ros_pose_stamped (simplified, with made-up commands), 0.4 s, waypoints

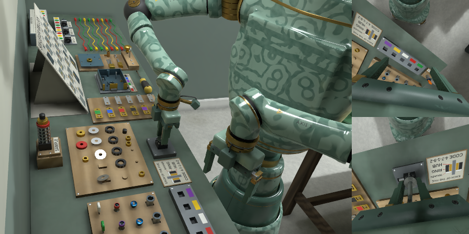R 320 -212 44, 0 -1 -100, 40 92 -1, 33. L 407 91 146, 0 0 -100, 1 100 0, 110. Base. Camera 935 341 688, -64 -53 -56, -71 69 15
right_pose: {position: {x: 0.3198, y: -0.2122, z: 0.0437}, orientation: {x: 0.202, y: 0.979, z: -0.005, w: 0.002}}
right_gripper: {position: 0.0330}
left_pose: {position: {x: 0.4068, y: 0.0915, z: 0.1456}, orientation: {x: 0.004, y: 1.000, z: -0.002, w: 0.000}}
left_gripper: {position: 0.1100}
base: {forward: 0.0000, left: 0.0000, turn_left: 0.000}

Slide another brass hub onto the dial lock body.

right_pose: {position: {x: 0.3246, y: -0.2148, z: 0.0458}, orientation: {x: 0.202, y: 0.979, z: -0.002, w: 0.000}}
right_gripper: {position: 0.0625}
left_pose: {position: {x: 0.4069, y: 0.0915, z: 0.1454}, orientation: {x: 0.000, y: 1.000, z: 0.000, w: 0.000}}
base: {forward: -0.0005, left: -0.0002, turn_left: 0.001}
